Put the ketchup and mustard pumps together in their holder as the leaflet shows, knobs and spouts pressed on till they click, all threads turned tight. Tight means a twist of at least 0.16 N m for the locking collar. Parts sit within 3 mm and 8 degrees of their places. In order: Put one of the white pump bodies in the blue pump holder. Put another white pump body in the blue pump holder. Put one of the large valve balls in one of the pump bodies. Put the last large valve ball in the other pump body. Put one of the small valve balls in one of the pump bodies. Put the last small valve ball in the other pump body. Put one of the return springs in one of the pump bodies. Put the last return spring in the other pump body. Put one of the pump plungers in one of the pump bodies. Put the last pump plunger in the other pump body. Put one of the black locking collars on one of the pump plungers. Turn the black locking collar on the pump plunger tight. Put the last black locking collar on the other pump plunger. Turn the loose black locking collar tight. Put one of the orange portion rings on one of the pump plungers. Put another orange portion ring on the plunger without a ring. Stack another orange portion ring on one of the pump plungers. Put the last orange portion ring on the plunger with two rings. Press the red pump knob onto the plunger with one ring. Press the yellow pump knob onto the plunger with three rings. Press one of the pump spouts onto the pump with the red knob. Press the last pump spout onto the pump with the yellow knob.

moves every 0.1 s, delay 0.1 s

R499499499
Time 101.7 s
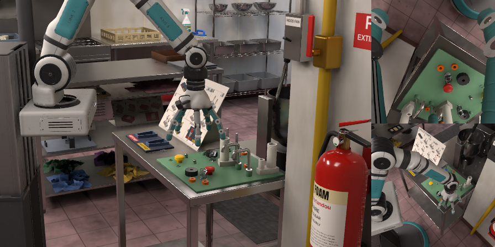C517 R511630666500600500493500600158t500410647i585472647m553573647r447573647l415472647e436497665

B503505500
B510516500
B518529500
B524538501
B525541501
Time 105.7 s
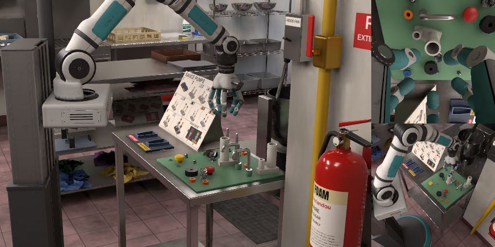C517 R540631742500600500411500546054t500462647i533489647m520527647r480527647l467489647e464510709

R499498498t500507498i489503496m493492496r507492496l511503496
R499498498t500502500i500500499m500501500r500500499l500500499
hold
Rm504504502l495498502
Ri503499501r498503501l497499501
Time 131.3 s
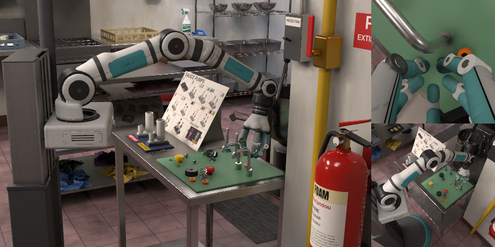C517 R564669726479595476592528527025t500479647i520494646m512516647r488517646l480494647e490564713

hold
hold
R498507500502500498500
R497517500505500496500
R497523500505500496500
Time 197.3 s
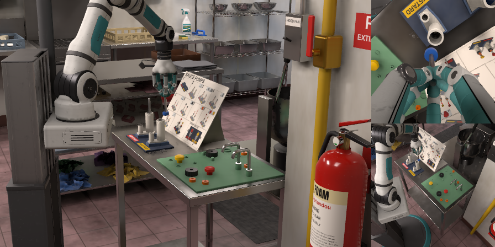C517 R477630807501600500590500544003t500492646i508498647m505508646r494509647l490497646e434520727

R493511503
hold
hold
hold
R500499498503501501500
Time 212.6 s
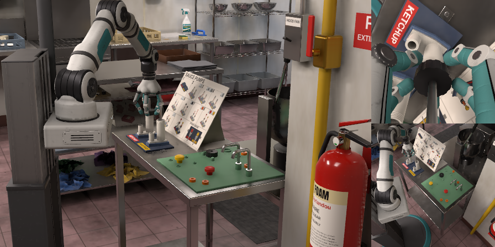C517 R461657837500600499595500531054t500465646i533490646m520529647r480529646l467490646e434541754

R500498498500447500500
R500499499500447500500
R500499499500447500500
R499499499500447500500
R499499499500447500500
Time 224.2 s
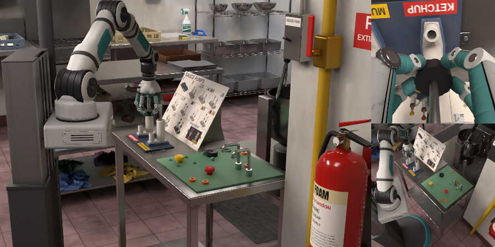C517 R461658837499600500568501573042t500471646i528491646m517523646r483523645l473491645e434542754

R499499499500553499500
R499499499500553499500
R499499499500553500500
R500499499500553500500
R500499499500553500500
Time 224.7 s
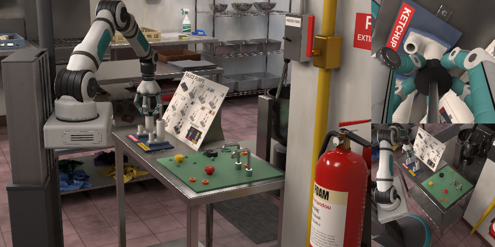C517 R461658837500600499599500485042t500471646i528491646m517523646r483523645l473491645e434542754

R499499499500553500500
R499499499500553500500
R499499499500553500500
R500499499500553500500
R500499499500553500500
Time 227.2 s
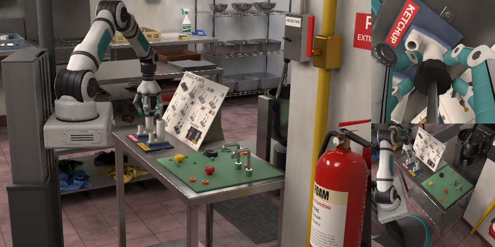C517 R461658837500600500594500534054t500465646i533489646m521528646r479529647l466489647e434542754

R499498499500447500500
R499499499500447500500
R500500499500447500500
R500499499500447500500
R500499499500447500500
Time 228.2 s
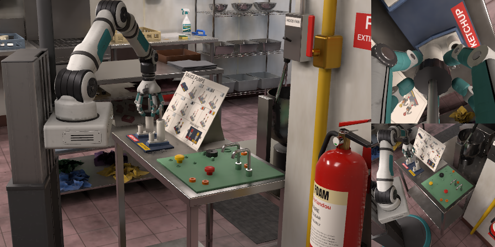C517 R461658837500600500433500574054t500465646i533489646m521528646r479529647l466489647e434542754

R499499499500447500500
R499498499500447500500
R499499499500447500500
R500499499500447501500
R500499498500447501500
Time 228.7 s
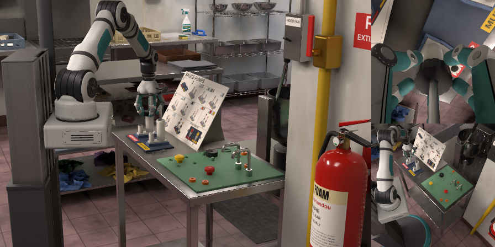C517 R461658837500600499401500486054t500465646i533489646m521528646r479529647l466489647e434542754

R500499498501447500500
R499499499501447500500
R499499499500453500500t500502500i498500500m499499500r502498500l503501500
R499499499500470500500t500505500i496501500m497496500r503495500l505502500
R499499499500487500500l505502500
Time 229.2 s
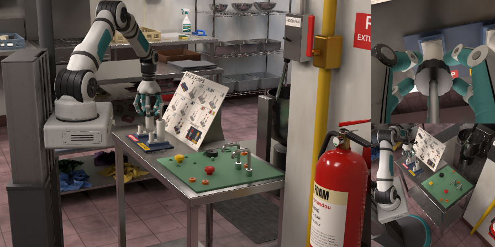C517 R461658837500600499444499417051t500467646i532490646m520527646r481527647l468490647e434542754

Rt500505500i496501500r503495500l505502500
Rt500504500i496501500m497496500r503496500l504501500
Rt500501499i498501499m498498499r502498499l503501499
Rt500505498i492503497m495493497r505493496l508502496
R500499499501507500500t500509496i487504494m492489494r509488493l513504494
R500499499501526500500t500511495i485505493m491488493r510487492l514505493
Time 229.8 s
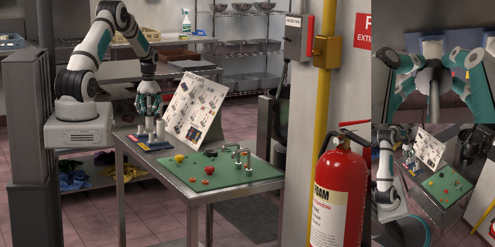C517 R461658837500600499446499416043t500470646i529490646m518524646r483524647l473491646e434542754

R500498499500543500500
R500498499500551500500t500510496i486505494r508488494l513504494
R499498499500553500500
R499498499500553500500
R499498499500553500500
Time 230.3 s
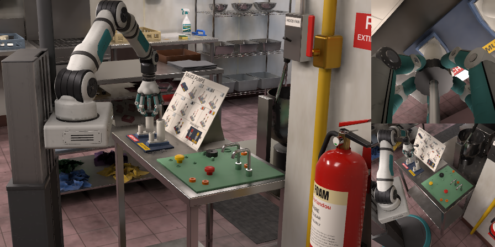C517 R461658837499600500402499482042t500471646i529491646m518523646r483523646l474492646e434542754

R499499499500553500500
R499499499499552500500
R499498499499552500500
R499498499500553500500
R499499498500553500500
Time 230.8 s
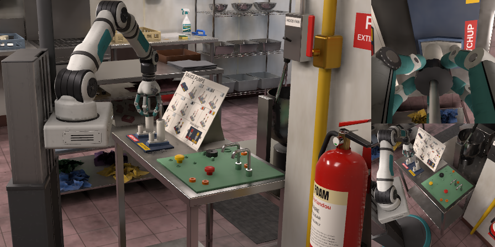C517 R461658837500600499430500571042t500471646i529491646m518523646r483523646l474492646e434542754

R500499498500553500500
R500499499500553500500
R499499499500553500500
R499498499500552500500
R499498499500552500500
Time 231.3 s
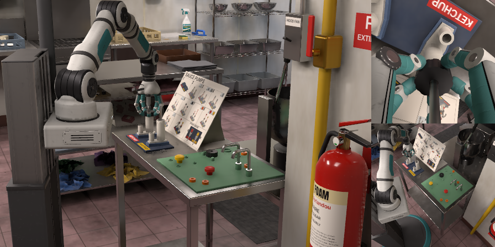C517 R462659837500600500520500598042t500471646i529491646m518523646r483523646l473492646e434542754

R499499499500553500500
R499499499500553500500
R499498499500553500500
R499498499500553500500
R500499499500553500500
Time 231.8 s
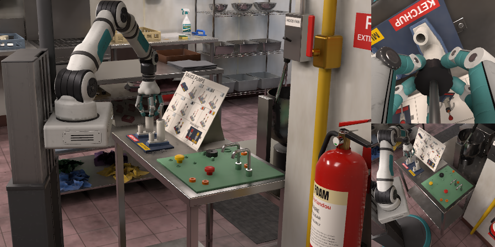C517 R461659837500600500592501539042t500471646i529491646m518523646r483523646l474492646e434542754

R500499499500552500500
R500499499500552500500
R499499499500553500500i486506494m490490494l513502495
R499499499500553499500
R500499499500547499500
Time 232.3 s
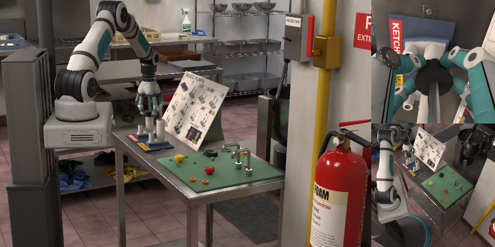C517 R461659837499600499585500447042t500471646i528488646m520522646r486525646l473494646e434542754

R499499499500528500500i490511494m484494494r503484494l515494494
Ri493515495m481498495r499481494l518488494
Ri494517495m479500495r496480494l518486494
hold
R499498499t500506497i495510497m487499497r499487496l512493496
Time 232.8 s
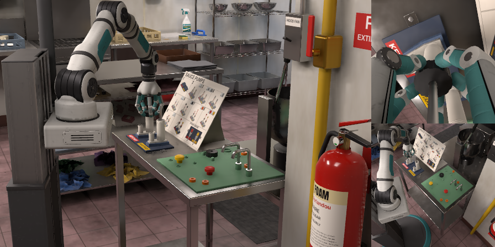C517 R462659837500600499564500423042t500472646i524485645m523517645r489527646l471500646e434542754

Rt500502499i499502499m497500499r500497499l503498499
R499497499t500499500i500499500m501500500r501501500l500501500
Rm500501500l499500500
Rt500499500i501500500m500501500r500501500
Rt500499500i501500500m500502500r499500500l500499500
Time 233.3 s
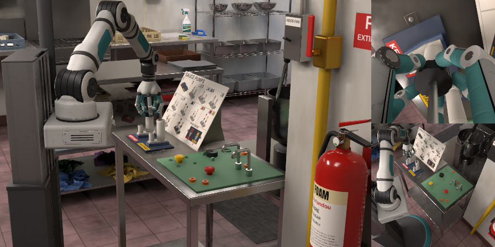C517 R461659837500600499563500422045t500470646i525484645m525518645r489529646l469501646e434542754

Rt500496500i504499500m501504500r497502500l497498500
R500499498500501500500t500495500i507501500m501508500r493503500l494494500
Rt500495500i507503501m498509501r492501500l495491500
R499499499i506504501m497507501l498491500
R499490499m497504501r496499500l500494501
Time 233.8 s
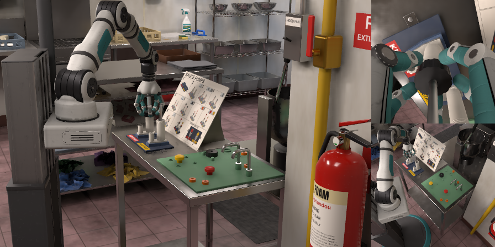C517 R462658837500600499562500421055t500465646i532486646m525526646r482531646l464494646e434542754

R499477499
R500462499i501501500m499501500
R500452499t500499500i501501500m499501500r499500500l500499500
R501454497500496500500r499500500
R504465493501491500500i501500500
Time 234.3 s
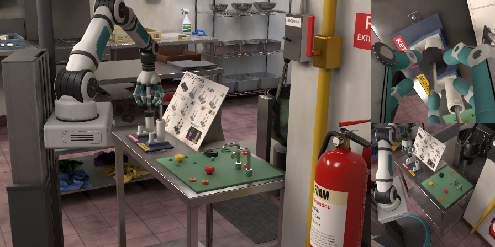C517 R462642837500600500562500422057t500463646i534488646m522529646r479530646l465489647e432534748

R510480488501486500500
R516491483500483500500
R519497480500481501500
R520499478501481501500
R520499478501481500500
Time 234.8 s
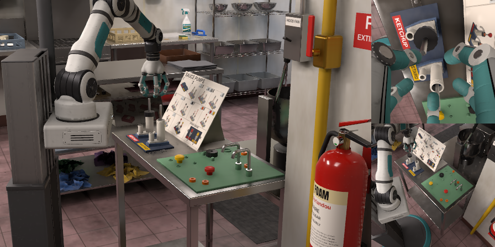C517 R469634829499600501582502443058t500463646i535488646m522529646r479530646l465489647e434529741

R520498479501481500500
R520499479500481501500
R520499479500481501500
R520499479501481500500
R519499478501481500500
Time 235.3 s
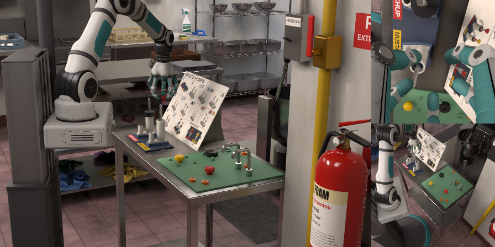C517 R480634818497600502597503475058t500463646i535488646m522529646r479530646l465489647e438526736

R519500478500481501500
R519501479500481501500
R520503479500481501500
R519503479500481500500
R519505479500480500500
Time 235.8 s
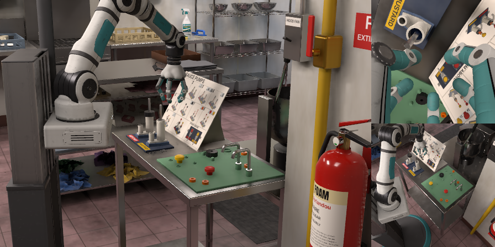C517 R491635808495600501599505511058t500463646i535488646m522529646r479530646l465489647e443525732

R519507480500480501500
R518509480500481501500
R517510481500481501500
R517511481500481500500
R517512481500481500500
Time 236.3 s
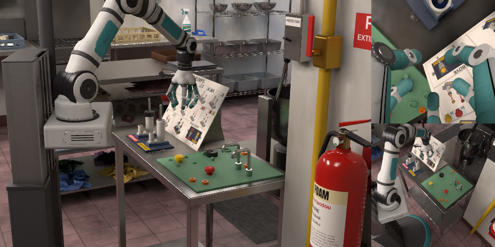C517 R501640797493600499589507545058t500463646i535488646m522529646r479530646l465489647e448527730

R516513481500481501500
R516514482500481501500
R516515483500481500500
R516516482499481500500
R515515482499481500500
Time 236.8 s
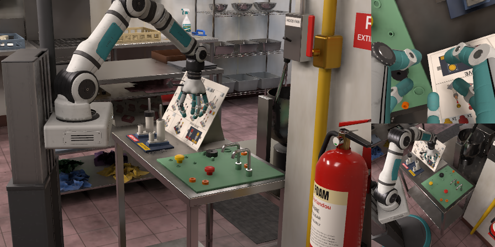C517 R510649788492600497567508573058t500463646i535488646m522529646r479530646l465489647e455531730

R515515483499481501500
R516515483500481501500
R516515482500481500500
R516514482499481500500
R515515483499481500500
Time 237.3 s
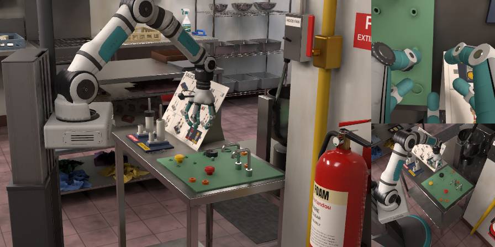C517 R519657779493599493537509592058t500463646i535488646m522529646r479530646l465489647e461536729

R515515483499481500500
R515515483499481500500
R515514483499482500500
R514513484500483500500
R509509488500488500500
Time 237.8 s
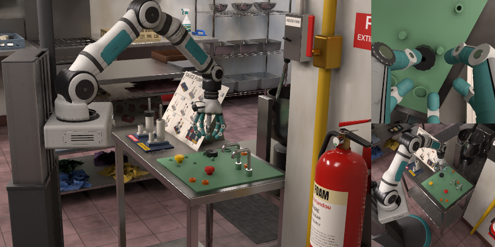C517 R528666771495599489504511599058t500463646i535488646m522529646r479530646l465489647e467541729

R503503494
hold
hold
R499509499500505497500
R499519499499510495500
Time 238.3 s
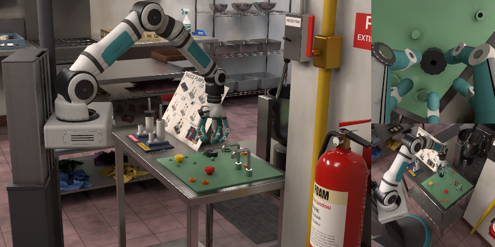C517 R530668769496599489497511599058t500463646i535488646m522529646r479530646l465489647e468541729

R498525499499510495500
R499524499500507496500t500501500i499500500m499499500r501499500l502500500
R498520499500504498500t500504500i496502500m497496500r503496500l505501500
R499513499t500508500i493503500r505493500
R499506499t500504500i496502500r502496500l505502500
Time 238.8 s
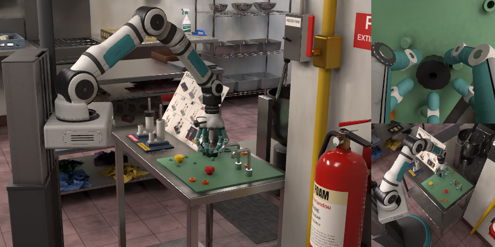C517 R529680768501599487511512599053t500465646i533489646m520528646r480528646l467489647e471547732

Rt500504500i496501500m497496500r503496500l505502500
Rt500499500i496501500r500499500l505502500
Ri498500500m499498500l502500500
R499497499t500504498i495501498m497496497r503495497l506502497
R497488500t500509497i490503495m493491495r507490495l512504494
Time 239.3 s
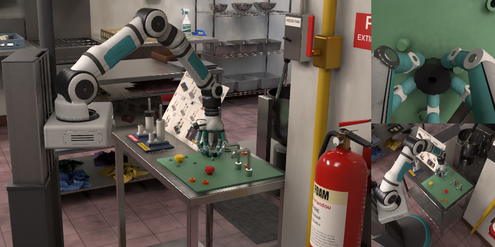C517 R530681768501599488511512599046t500468646i529491647m518525647r482525647l471490647e471547732

R494475503501499500500t500511495i486505493m491488493r509487493l515505492
R486463509502498500500t500510496l515505493
R478456514502497500500
R474454517502497500500l514504494
R473454518502497501500
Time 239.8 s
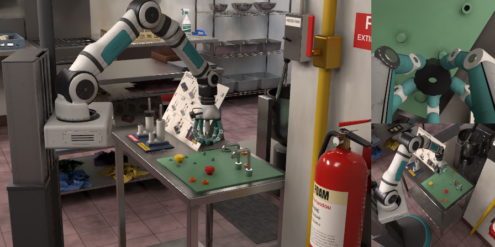C517 R523665773502600490507510599042t500471645i527491645m517523646r483524646l472491646e461535729

R473455518502496501500r509488494
R473455518502497501500
R471456519502497501500
R469458521502497501500
R466465523502497501500
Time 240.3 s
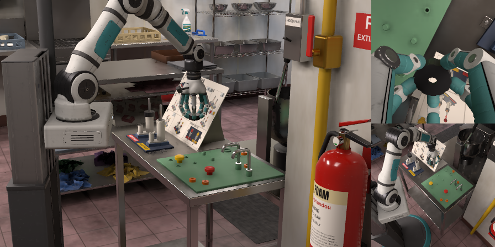C517 R508641784501600494501506600042t500471645i527491645m518523646r483524646l472491646e446523725

R463472526502497501500
R459482529502497501500
R456490531502497500500
R455496531502497501500
R457500529503497501500
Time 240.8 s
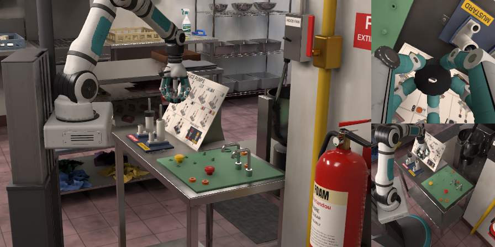C517 R487631799501600497496503600042t500471645i527491645m518523646r483524646l472491646e436520726

R469508520502497501500
R482514511
R493511504
R498504500501500500500
hold
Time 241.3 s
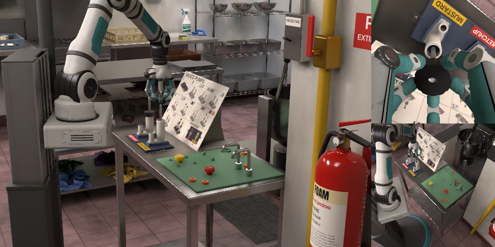C517 R476636808500600499493501600042t500471645i527491645m518523646r483524646l472491646e434521730

Ri488505495m490490494l514503494
R499499499
R499499500494500499500
R499500500489500497500
R499506501492500498500
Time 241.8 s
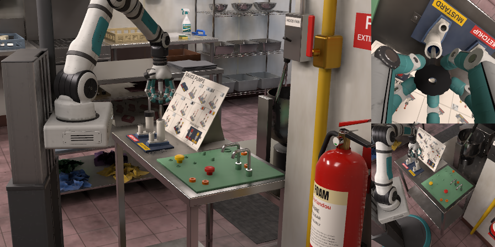C517 R476635808501600494493506600042t500471645i527492645m517524646r483523646l472491646e434523733

R499511499497500499500
R500512498
R499511498
R498519499501500498500
R498528499502500496500
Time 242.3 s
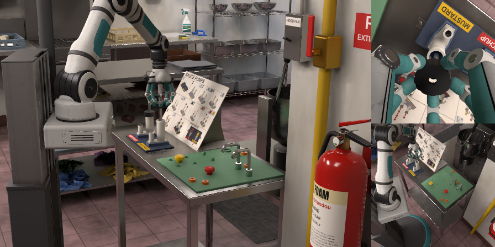C517 R476642808503599489493511599042t500471645i527492645m517524646r483523646l472491646e435526737

R497528498503500494500
R496522497504501493500
R497514497503506495500
R498506498502511499500
R500502499502515500500
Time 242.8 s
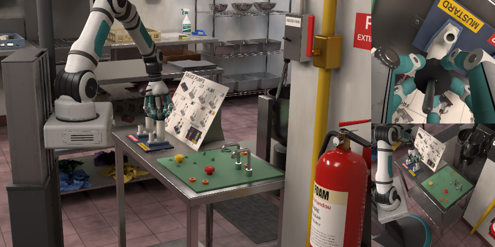C517 R475654807512599493499507600042t500471645i527492645m517524646r483523646l472491646e435528739

R501501499502516501500
R501500500501516502500
R502500500501517503500i488503495m492489495r510489494l514504495
R502500500499517505500
R501501499498516506500
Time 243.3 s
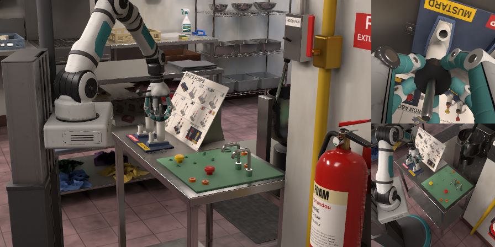C517 R475655808506600492529506596042t500471645i527491645m517523646r483524646l472491646e437529740

R501502500498513505500
R500503499499510504500
R500502499499506502500
R499500499500502501500
Ri488505495m490490494r509488494l514503494
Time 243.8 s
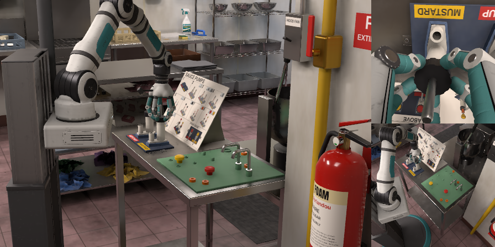C517 R476656808497599489546511588042t500470645i527491646m518523646r484524646l472491646e440532742

hold
Rt500507497i491504496m492492495r507491495l511503495
Rt500502499i497501499m498497499r502497499l504501499
Rt500499500i500499500m501500500r500501500l499500500
Ri501500500
Rt500499500i501500500m501501500r500501500
Ri501500500r500501500l499500500
Rt500497500i503499500m502503500r499502500l498499500
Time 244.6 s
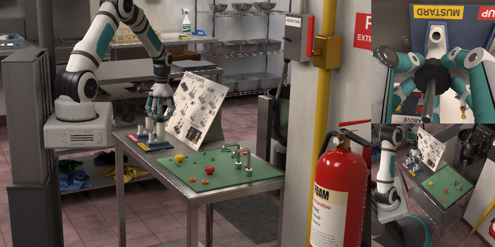C517 R476656808496599489545511588046t500468646i529490646m519524646r482525646l470491647e440532742

Rr499502500l498499500
Rt500499500i502499500m501502500
Ri502500500m501502500r498502500l497499500
R500499498501500499500t500499500i502500500
R499498498506500498500t500499501
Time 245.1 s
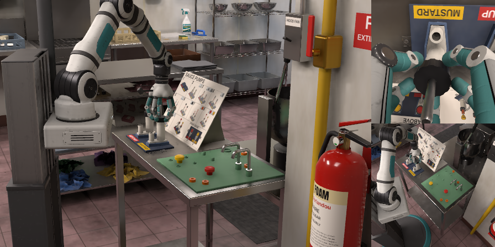C517 R476656808497599490545511588052t500467646i532490646m521527646r481528646l467490647e440532742

R499497497511500497500t500500501i500500501m499500501r500499501l502500500
R499497497509498497500t500503501i497501501m497498501r502497501l505501500
R499498498503496499500t500505500m497497500r502496500
Rt500505500i495502500m497496500r503495500l505502500
R499500500500499500500t500503500i497501500r501498500l502501500
